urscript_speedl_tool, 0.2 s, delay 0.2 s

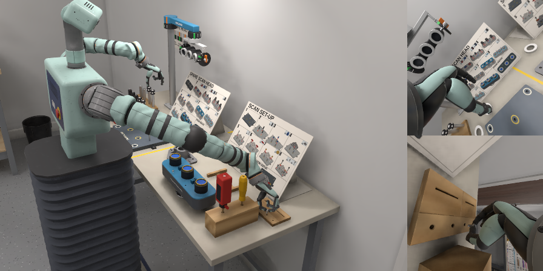R 251 917 1163, -13 87 -48, 96 0 -27, 0, tips 15 29 90, 15 47 91, 6 37 58. L -235 655 1843, 0 100 0, -90 0 -43, 40, tips 13 -3 105, 13 -75 105, 6 -37 62. Base. Camera 1746, 1 46 89, 100 -1 0

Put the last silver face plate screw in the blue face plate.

speedl(in_tool([-0.109, 0.000, -0.185, 0.00, 0.00, 0.00]), a=5) # right
rq_move(253) # right
set_thumb([0.000, 0.000, 0.000]) # right
set_index([0.000, 0.000, 0.000]) # right
set_middle([0.000, 0.000, 0.000]) # right
speedl(in_tool([0.002, 0.001, -0.001, 0.00, 0.00, 0.00]), a=5) # left
rq_move(129) # left
set_thumb([0.000, 0.000, 0.000]) # left
set_index([0.000, 0.000, 0.000]) # left
set_middle([0.000, 0.000, 0.000]) # left
set_base([0.000, 0.000, 0.00])
